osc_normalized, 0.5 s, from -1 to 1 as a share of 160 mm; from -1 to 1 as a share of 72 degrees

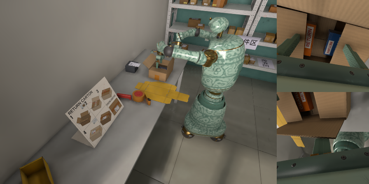R 455 82 935, -11 42 -90, 20 -88 -43, 0. L 569 196 863, 1 0 -100, 22 -98 0, 110. Base. Camera -189 1520 1725, 48 -61 -63, -79 -62 0

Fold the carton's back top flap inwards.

[0.351, 0.080, -0.182, 0.148, 0.031, -0.002, 1.00, 0.000, 0.000, 0.000, 0.000, 0.000, 0.000, -1.00, 0.000, 0.000, 0.000]
